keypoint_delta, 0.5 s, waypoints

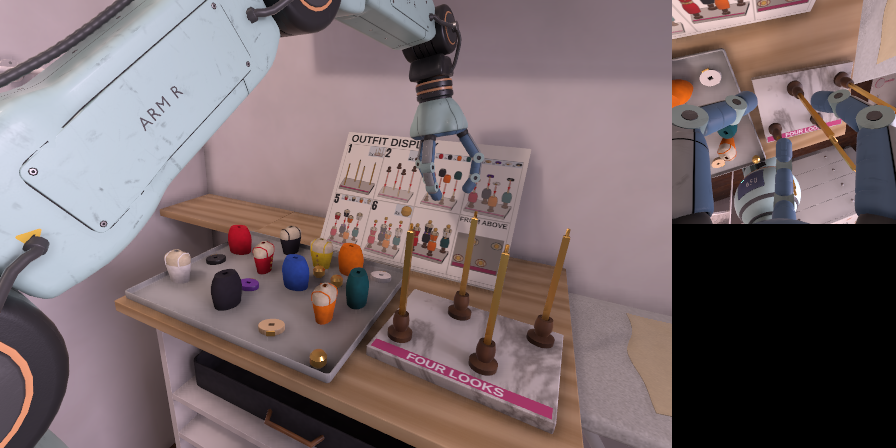R 196 170 638, 19 97 -16, 36 -22 -91, 57, tips 0 -36 147, 32 18 147, -31 18 147. Base. Camera 385, 1 36 93, 100 -3 0

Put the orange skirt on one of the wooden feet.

R369607555455490539459525546t500500500i500500500m500500500 B500500500
